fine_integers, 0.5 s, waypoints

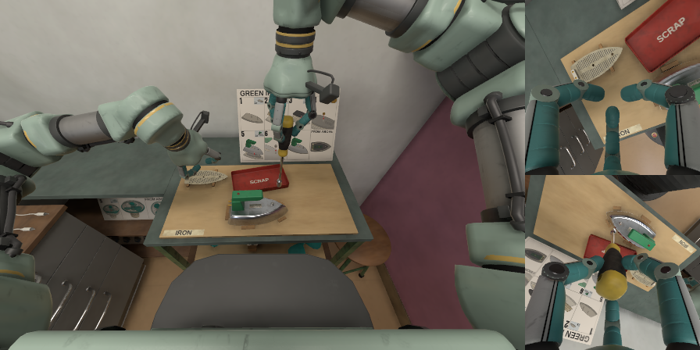R 442 -50 330, 0 -1 -100, -6 100 -1, 26, tips 0 -20 146, 18 11 146, -18 10 146. L 484 181 193, 45 -3 -89, 2 -100 4, 23, tips 0 20 133, 17 -10 133, -17 -10 133. Base. Camera 105 2 558, 67 0 -75, 0 -100 0
44167,-4967,33009,-976,31373,-95,2555,0,-2042,14552,1839,1061,14557,-1805,1008,14574,48363,18104,19300,30241,401,7221,2328,0,1977,13269,1711,-958,13285,-1693,-976,13279,0,0,0

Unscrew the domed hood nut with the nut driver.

43491,-2909,27390,-1122,31375,-11,1106,100,555,13050,-1136,-827,12465,996,-890,12476,48627,20196,19628,30092,365,7798,2287,0,1970,13269,1657,-954,13302,-1653,-1018,13276,5,-13,3
